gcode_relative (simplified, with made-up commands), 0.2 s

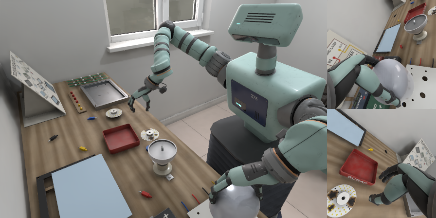R 503 -233 120, 0 0 -100, 95 -32 0, 46, tips 13 10 104, 18 68 105, 4 68 105. L 448 299 193, 0 0 -100, -91 41 0, 81, tips 13 13 102, 19 -89 104, 4 -89 106. Base. Camera 696 474 591, -33 -77 -54, -92 39 0

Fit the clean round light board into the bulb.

T1 G91 G1 X22.6 Y-43.5 Z0.6 A0.2 B0.2 C-2.2 S46.0
T2 G91 G1 X0.2 Y-0.5 Z0.1 A0.0 B0.0 C0.0 S74.5
